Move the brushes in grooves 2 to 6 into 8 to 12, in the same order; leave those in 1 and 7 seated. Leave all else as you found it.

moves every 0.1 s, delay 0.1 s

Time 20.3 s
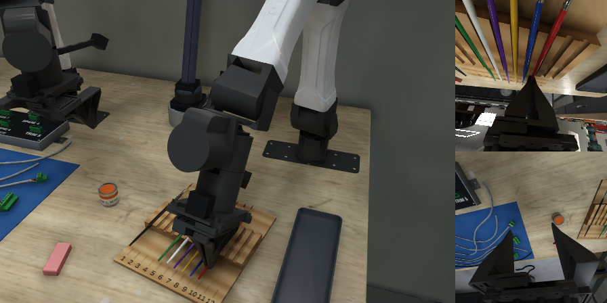C535 R431591403498600504595503470075 L493618346476586455589500453003

hold
L501503501501500500510
L501503501501500500508
hold
hold
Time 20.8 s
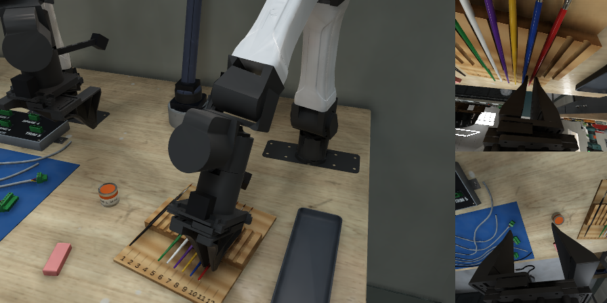C535 R431591403498600504595503470075 L493618345476586455589501454011

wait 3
L501493501
L502484501
L498478500
L493477501
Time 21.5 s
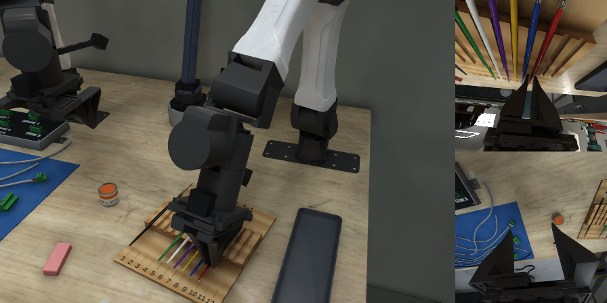C535 R431591403498600504595503470075 L494615346477587456588500453011

L485482505
L477489511
L472494515
L472497515
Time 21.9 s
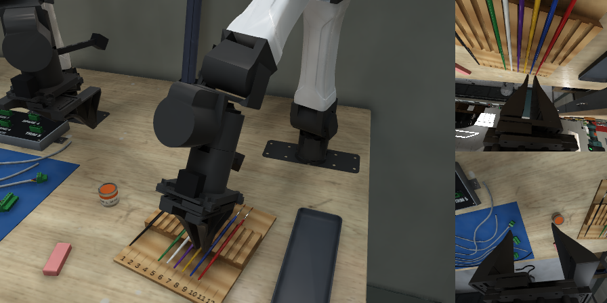C535 R431591403498600504595503470075 L489610348476586456588501453011

L476501512
L483505509
L490509506
L494512504500500500500
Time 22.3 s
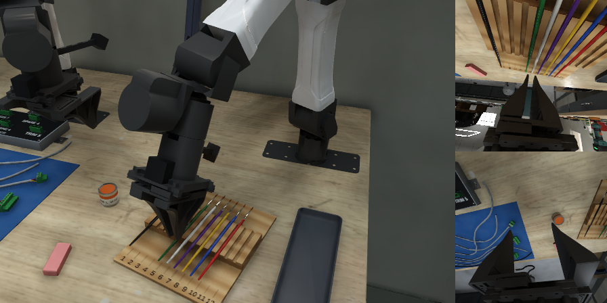C535 R431591403498600504595503470075 L480610353475586456588501453011

L497511503
L500508502
L500505501
hold
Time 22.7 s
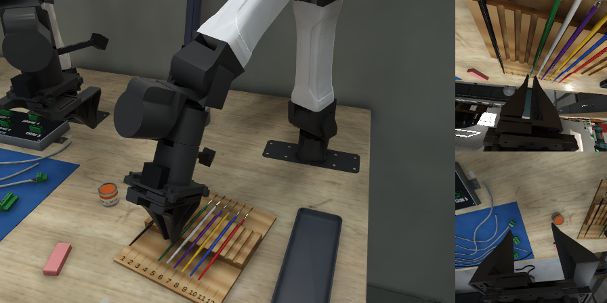C535 R431591403498600504595503470075 L478613355475586456588501453011

hold
L501506501
L500509501
L500511501
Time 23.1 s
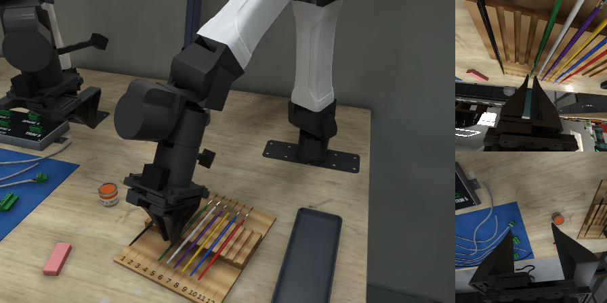C535 R431591403498600504595503470075 L478614355475586456588502453011

L501511500
L501509500
L500506500
hold
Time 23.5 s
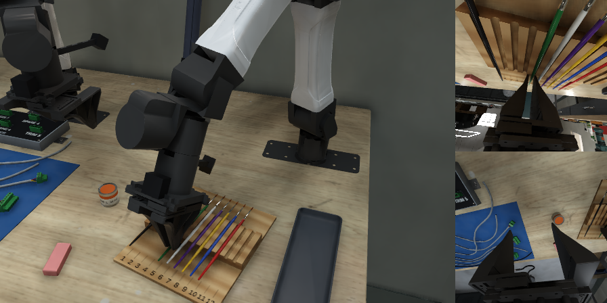C535 R431591403498600504595503470075 L478617355475586456588502453011

hold
L501503501500500499489
hold
hold
hold
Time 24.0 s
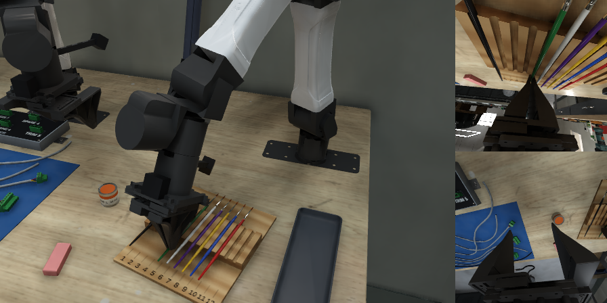C535 R431591403498600504595503470075 L478617354475586455588501453003

hold
hold
L501493501
L502484501
L504479499
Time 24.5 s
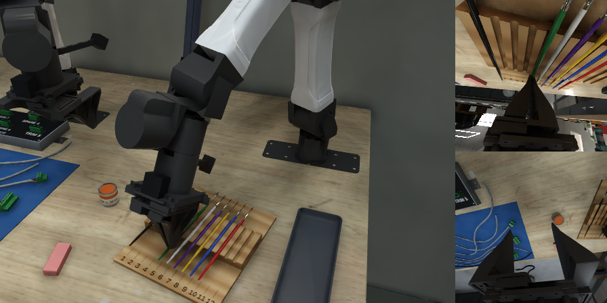C535 R431591403498600504595503470075 L478616355476586456588501453003

L505480497
L514485490
L525491484
L532495480
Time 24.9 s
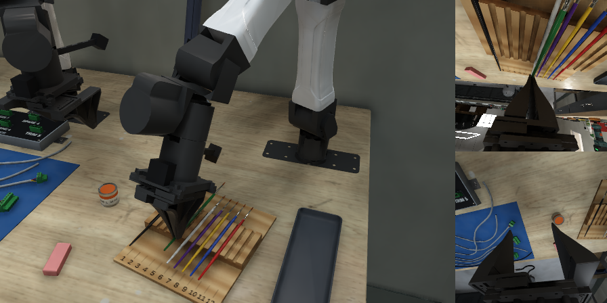C535 R431591403498600504595503470075 L482610352476586456588501453003

L533498481
L527500485
L520503490500500500500
L512507494
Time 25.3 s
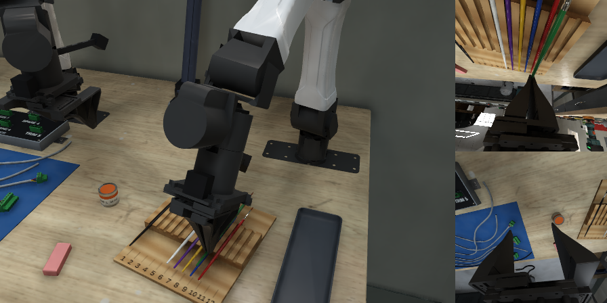C535 R431591403498600504595503470075 L494610345476586456589500453003

L507510497
L503509498
L501507499
hold
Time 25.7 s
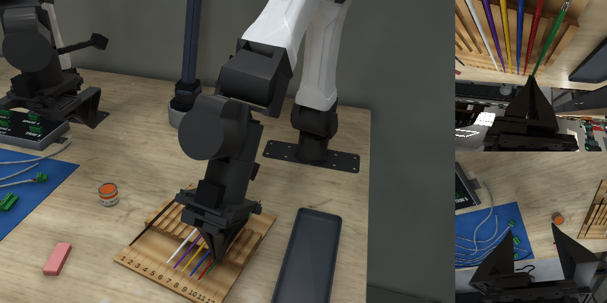C535 R431591403498600504595503470075 L497613344476586455589500454003

L501504500
hold
hold
L500509501
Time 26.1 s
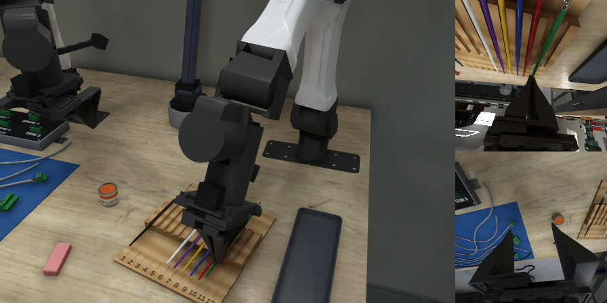C535 R431591403498600504595503470075 L497613344476586455589500454002

L500515502
L501516502
L501511501
L500506500
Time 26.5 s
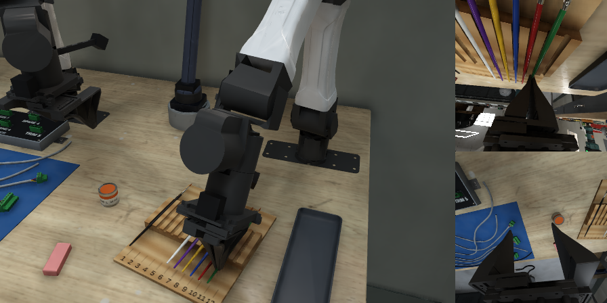C535 R431591403498600504595503470075 L497618344477586455589500454002

hold
hold
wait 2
L500505500500500500510
L500505500500500500508
